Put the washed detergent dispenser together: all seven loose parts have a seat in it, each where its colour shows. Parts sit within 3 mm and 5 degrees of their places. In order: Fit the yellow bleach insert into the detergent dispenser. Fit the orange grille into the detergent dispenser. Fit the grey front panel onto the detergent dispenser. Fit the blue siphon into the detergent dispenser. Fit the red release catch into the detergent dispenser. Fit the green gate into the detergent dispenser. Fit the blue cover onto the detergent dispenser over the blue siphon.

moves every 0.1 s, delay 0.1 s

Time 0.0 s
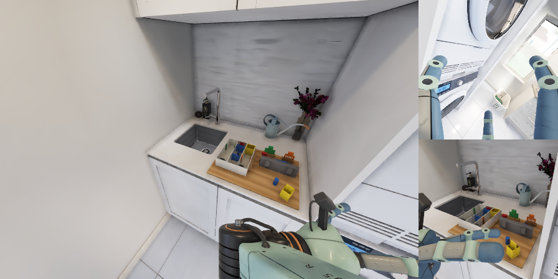C536 R576575270600507502503494400142t500418647i571541647m429541647e550513216 E531536

hold
B501501500
B504505501
B509511503
B513516504
B517521504
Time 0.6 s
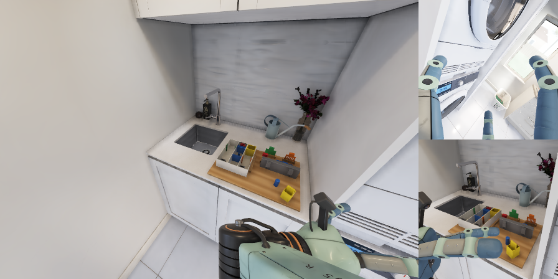C536 R576575270600507502503495400142t500418647i571541647m429541647e549513217 E531536

B521525505
B523529507
B525532507
B528534508
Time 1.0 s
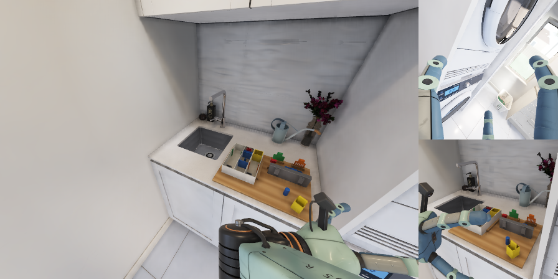C536 R576575270600507502503494400142t500418647i571541647m429541647e549513219 E531536

B530535508
B530536508
B529536508
B529536508
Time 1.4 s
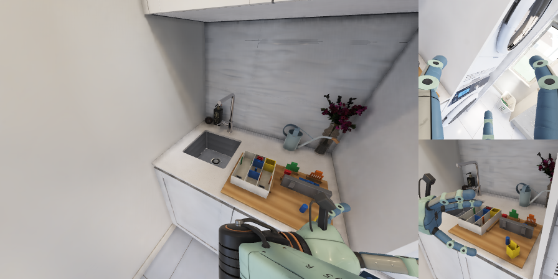C536 R576575270600507502503494400142t500418647i571541647m429541647e549513216 E531536

B527534507
B526532507
B523528507
B520525506
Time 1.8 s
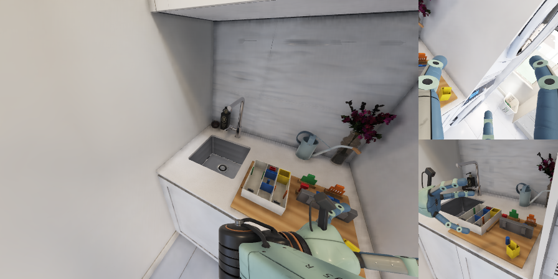C537 R576575270600507502503494400142t500418647i571541647m429541647e550513216 E531536

B517521505
B513516503
B509510502
B505505501
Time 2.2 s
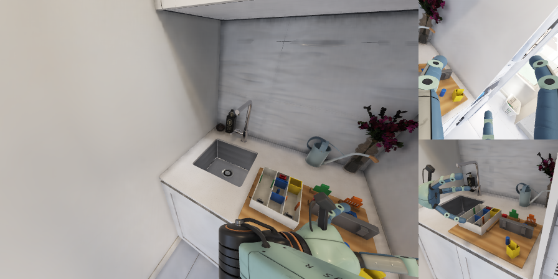C537 R576575270600506502502494400142t500418647i571541647m429541647e550513216 E531536

hold
hold
hold
hold
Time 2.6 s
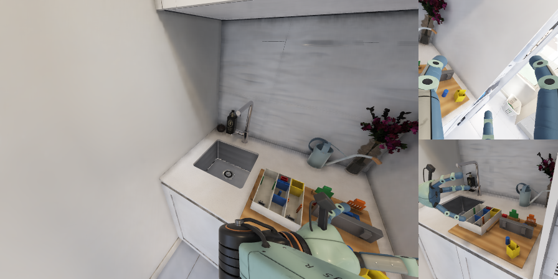C536 R576575270600507502502494400142t500418647i571541647m429541647e550513217 E531536

hold
E492501
E469504
E436509
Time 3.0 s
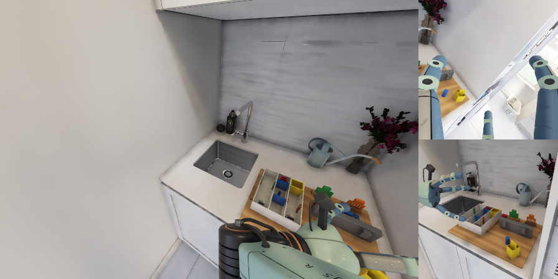C537 R576575270600507503503494400142t500418647i571541647m429541647e550513217 E531536

E403514
E379518
E371519
E378518
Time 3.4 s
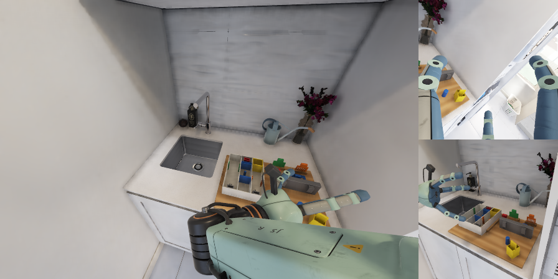C539 R557574294593507537537494407142t500418647i571541647m429541647e551512235 E511539

E401514
E436509
hold
hold
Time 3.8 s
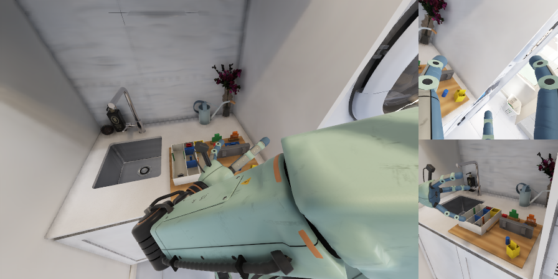C543 R522573313567507574575494434142t500418647i571541647m429541647e543510258 E485543

hold
hold
hold
hold
R500501501500502502500t500503500i497498500m503498500
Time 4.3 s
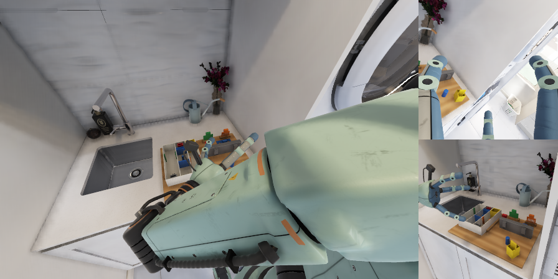C544 R518573314563507577577494437142t500418647i571541647m429541647e541510260 E482543

R501503503500504505500t500512500i490494500m510494500
R502505506501508509500i490494500m510494500
R504507509502511513500t500510500i491495500m509495500
R506510511503515517500t500507499i491495499m509495499
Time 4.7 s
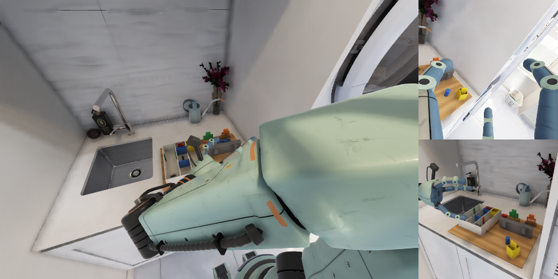C544 R519575316569513571572503430125t500429647i561535647m439535647e540510260 E482543

R507512512505518520500t500506500i491495500m509495500
R507512513507520521500t500505500i491495500m509495500
R507512513507522521500t500506500i490494500m510494500
R508512513508522520500t500507500i490494500m510494500
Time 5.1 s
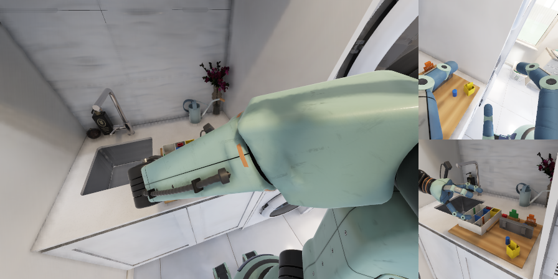C544 R522580320580530552545527415106t500436647i551530647m449530647e538511262 E482543

R508512513510523519500t500508500i490494500m510494500
R508511513510523518500t500508500i490494500m510494500
R508511513510523517500t500508500i490494500m510494500
R508511513511524516500t500508500i489494500m511494500
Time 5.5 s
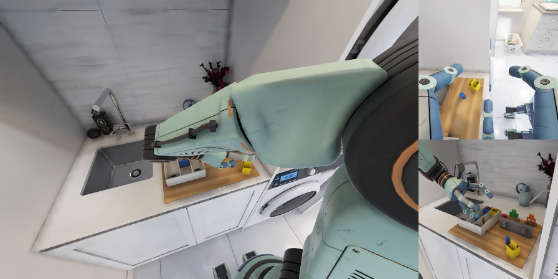C544 R526586325583548528503547412081t500446647i540523647m460523647e536512266 E482543

R508511513512525515500t500508500i489494500m511494500
R508511512513525514500t500511500i489494500m511494500
R508511511513525513500t500512500i495497500m505497500
R508510511512525512500t500512500i496498500m504498500
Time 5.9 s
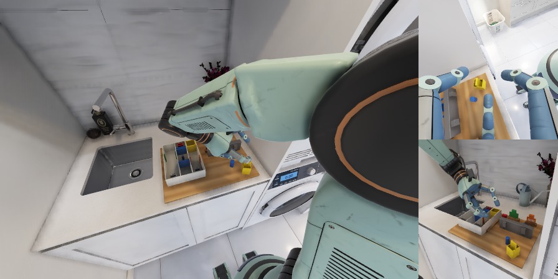C544 R529591330578563508460558429055t500457647i527516647m473516647e535513270 E482543

R508510512512526511500t500512500
R508511512513527511500t500504499i492495498m508495498
R509511511513526510500t500516494i477487489m523487489
R509510510513526509500t500506499i493496498m507496498
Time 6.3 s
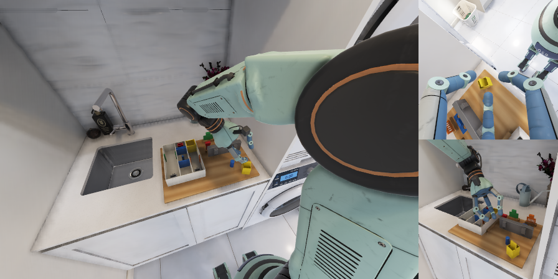C544 R533596335565575492428559463040t500468646i522513646m478513646e535514274 E482543

R508510510512527509500t500516495i486492493m514492493
R508510511512528509500t500495503i514508505m487508505
R508510511512528508500
R508510510512528507500
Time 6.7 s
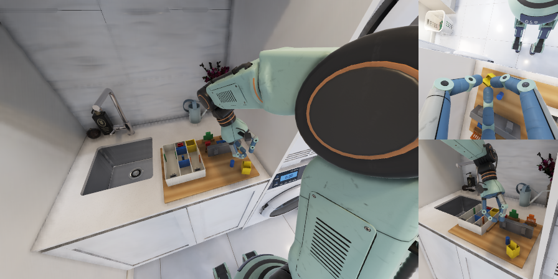C544 R536601339549585482414551508021t500478644i514508643m486508643e537515277 E482543

R508510509512528507500
R508510509512528506500i502501501m497501501
R508510509511528506500
R508510509511529506500
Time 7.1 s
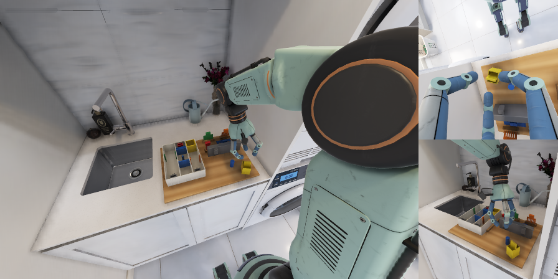C544 R539606343532593481423537552041t500472646i525514646m476514646e540515278 E482543

R509510509511529506500
R508511509510529506500
R508512509510529506500
R508512509510529505500
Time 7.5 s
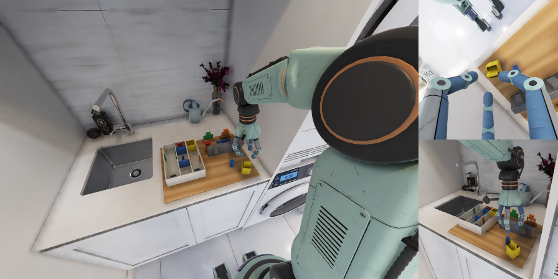C544 R541611347515598485452521585041t500472646i525514647m475514647e542515279 E482543

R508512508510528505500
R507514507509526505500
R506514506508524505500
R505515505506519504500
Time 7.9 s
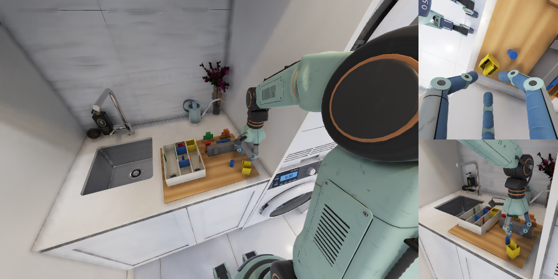C544 R544617351504600495490505599041t500472646i525514647m475514647e545514278 E482543

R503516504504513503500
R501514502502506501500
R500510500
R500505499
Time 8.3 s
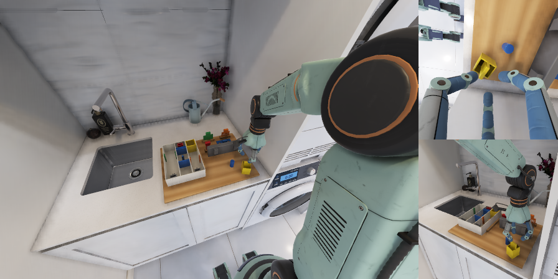C544 R545623353500600500506500600041t500472646i525514647m475514647e545515279 E482543

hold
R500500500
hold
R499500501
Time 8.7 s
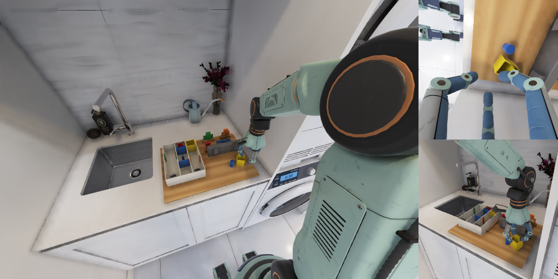C544 R545624352500600500506500600041t500472646i525514647m475514647e545515280 E482543

R497497504
R495494509500501500500
R491495517500502500500
R488498522500503500500
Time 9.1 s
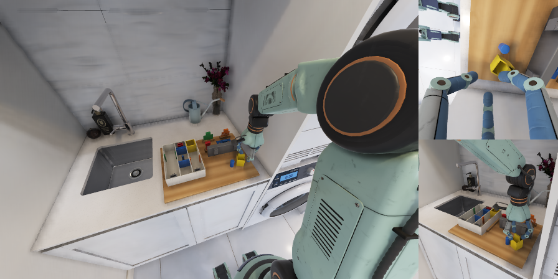C544 R544622355500600500507500600041t500472646i525514647m475514647e545515281 E482543

R490502518
R495505509
R498504503
hold
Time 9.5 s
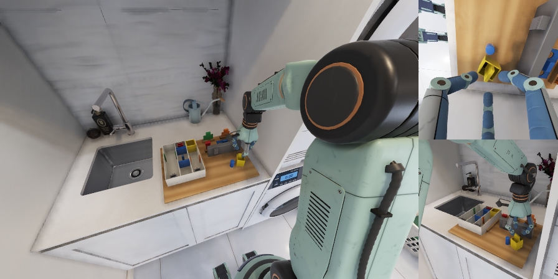C544 R540623362500600500509500600041t500472646i525514647m475514647e544518286 E482543

hold
R500503501500501500500t500505500i496498500m504498500
R500506503
R499509503500501500500i496497500m504498500
R499512502t500505500i496497500m504498500
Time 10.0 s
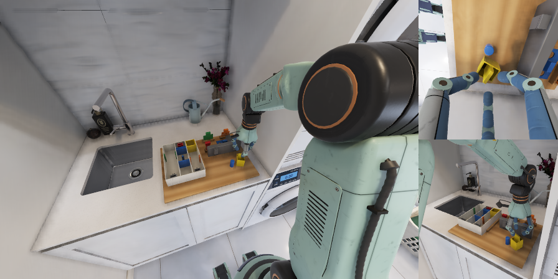C544 R540625362500600500510500600035t500475646i522513647m478513647e544519288 E482543

R500513501500501500500t500505500i496497500m504498500
R500513500i496498500m504498500
R500510500t500505500i495498500m504497500
R500506500t500505500i495498500m504497500
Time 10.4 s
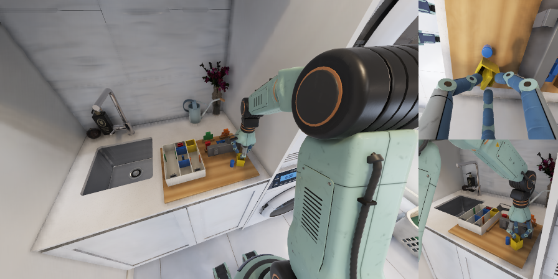C544 R540630363500600500511500599025t500480646i518510647m482511647e544520291 E482543

R500503500i495497500m504497500
Rt500505500i495497500m505498500
Rt500505500i495497500m505498500
Rt500499500i495497500m505497500
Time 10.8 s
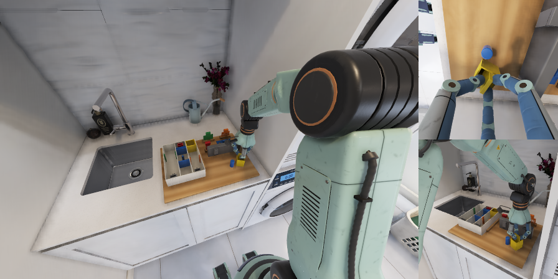C544 R540632363500600500511500599015t500485647i513508647m486508647e544521292 E482543

Rt500507497i491494495m508494495
Rt500522487i474484480m525484481
Rt500535475i464478462m536478463
Rt500538469i465477459m535477460
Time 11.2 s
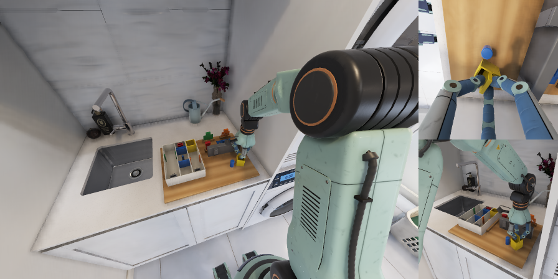C544 R540632363500600500511500599004t500487647i506506645m493506645e544521292 E482543

R500498500t500537470i465477458m536477459
R500494500t500535472
R500489500
R500486500
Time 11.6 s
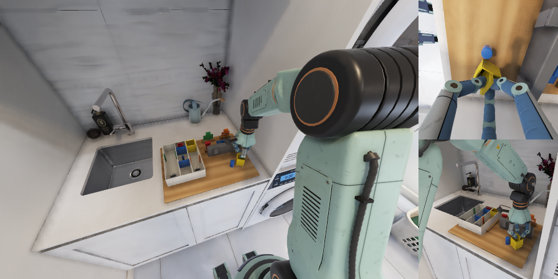C544 R540631363500600500511500599002t500489645i504507644m494506644e544520291 E482543

R500487500
R500490500
R500494500
hold
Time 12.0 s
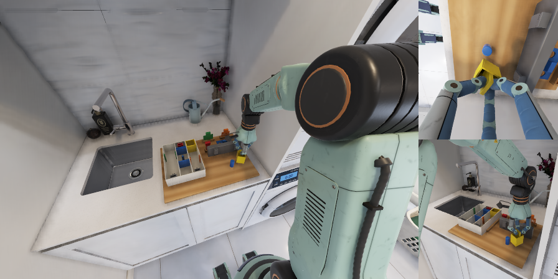C544 R540625363500600500511500599002t500489645i504507644m494506644e544519289 E482543

hold
hold
R499494501500501500500
R497487501500503500500
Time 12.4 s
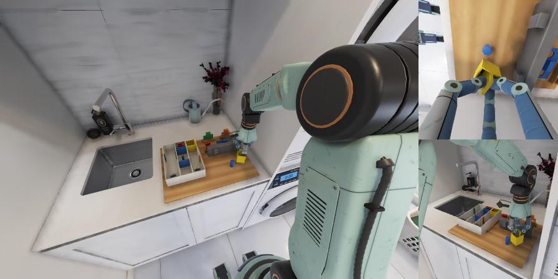C544 R540625363500600500511500599002t500489645i504507644m494506644e544519288 E482543

R491479503500506500500
R483473506500509500500
R471472511500513500500
R461475514500516500500
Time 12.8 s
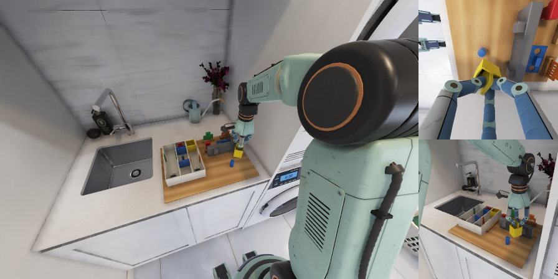C544 R534615365500600500522500597002t500489645i504507644m494506644e543518286 E482543

R457481516500519500500
R458487516500522500500
R458491515500524500500
R459494514500524500500
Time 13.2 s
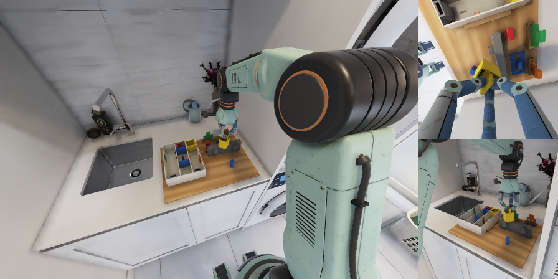C544 R516607372501600500551499586002t500489645i504507644m494506644e538521291 E482543

R459497515500524500500
R458499515500524500500
R457502516500523500500
R456505516500522500500
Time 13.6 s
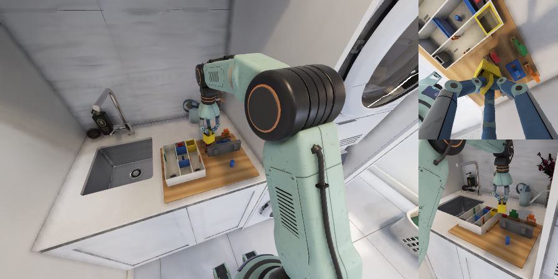C544 R498605378502600499578499563002t500489645i504507644m494506644e530527299 E482543

R456510516500518501500
R458514515500515501500
R468517512500512500500
R477519508501508500500
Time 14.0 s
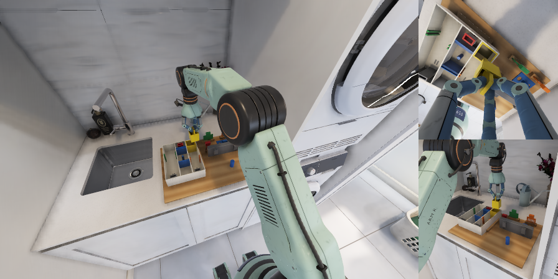C544 R479610385502600498592499540002t500489645i504507644m494506644e519539309 E482543

R488516504501505501500
R496511501
hold
R500502500500500500500
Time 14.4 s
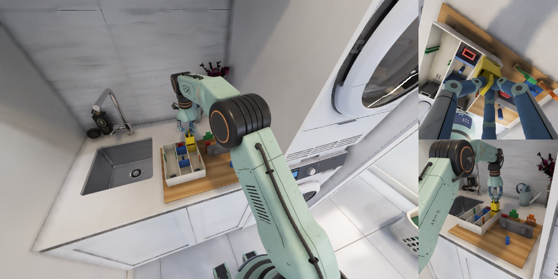C544 R475616387501600499594499534002t500489645i504507644m494506644e515545312 E482543

R500500500
hold
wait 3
R502501500
R502502500500501500500
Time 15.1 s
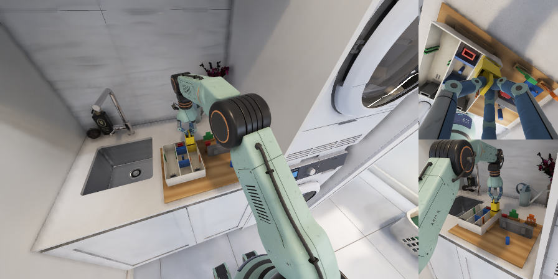C544 R475616387501600499594499534002t500489645i504507644m494506644e515545312 E482543

R501503500
R500505500
R500505500
R500505500
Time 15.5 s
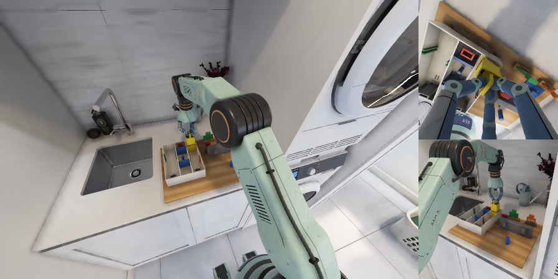C544 R475618387501600499594499533002t500489645i504507644m494506644e516545312 E482543

R500505500
R500506500
R500508500
R500510500
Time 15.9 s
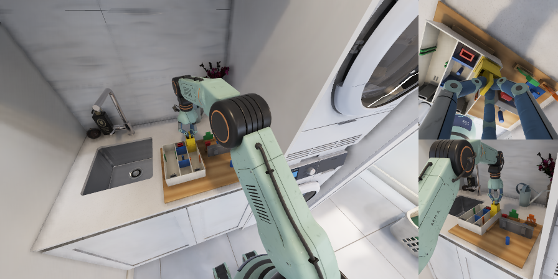C544 R475619387501600499594499533002t500489645i504507644m494506644e515545312 E482543

R500500501
Rt500534474
R500500500
hold
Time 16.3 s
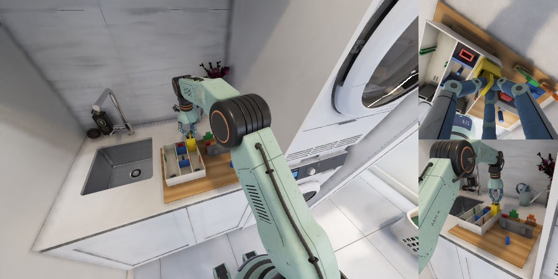C544 R475619387501600499594499533002t500490645i504507644m494507644e516545312 E482543

hold
hold
R500496500
R500493500
R500493500t500534473
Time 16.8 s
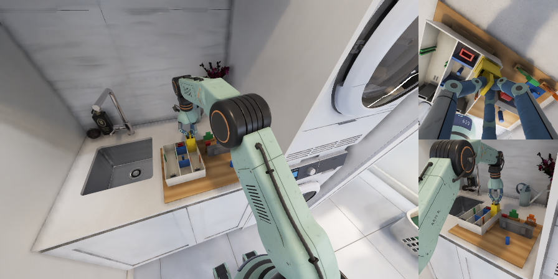C544 R475619387501600499594499533002t500489645i504507644m494506644e516545312 E482543

hold
R500499500
R500498500
hold
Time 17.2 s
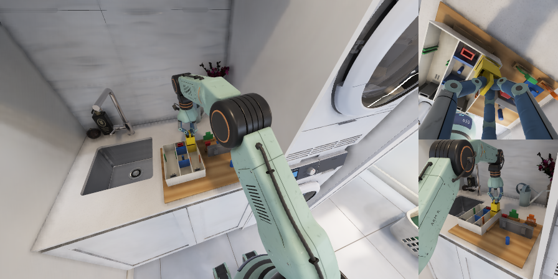C544 R475617387501600499594499533002t500489645i504507644m494506644e516545312 E482543

hold
hold
hold
R500501499
R499502499500499499500
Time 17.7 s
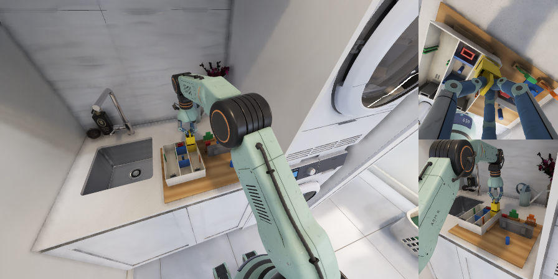C544 R475616387501600499594499533002t500489645i504507644m494506644e516545312 E482543

R499504500
R500505500500500500500
R501505500
R500505500
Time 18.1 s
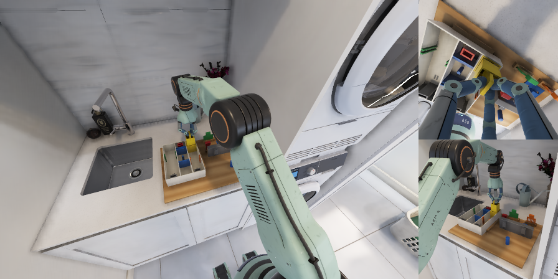C544 R475618386502600499594499534002t500489645i504507644m494506644e515545312 E482543

R500506500
R500506500
R500508500
R500510500
R500512500
